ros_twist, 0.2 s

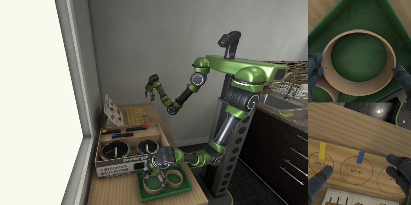R 419 -558 213, 0 0 -100, -38 93 0, 90, tips 0 -54 145, 12 53 147, -12 53 147. L 573 252 37, 0 0 -100, 71 -71 0, 111, tips 0 64 146, 12 -64 147, -12 -65 147. Base. Camera 730 784 768, -24 -88 -40, -97 25 3

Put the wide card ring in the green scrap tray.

right_twist: {linear: {x: 0.000, y: 0.000, z: 0.000}, angular: {x: 0.00, y: 0.00, z: 0.00}}
right_gripper: {position: 0.090}
right_thumb: {thumb_x: 0.000, thumb_y: 0.000, thumb_z: 0.000}
right_index: {index_x: 0.000, index_y: 0.000, index_z: 0.000}
right_middle: {middle_x: 0.000, middle_y: 0.000, middle_z: 0.000}
left_twist: {linear: {x: 0.000, y: 0.000, z: 0.000}, angular: {x: 0.00, y: 0.00, z: 0.00}}
left_gripper: {position: 0.111}
left_thumb: {thumb_x: 0.000, thumb_y: 0.046, thumb_z: -0.009}
left_index: {index_x: 0.000, index_y: -0.050, index_z: -0.007}
left_middle: {middle_x: 0.000, middle_y: -0.041, middle_z: -0.008}
cmd_vel: {linear: {x: 0.000, y: 0.000}, angular: {z: 0.00}}
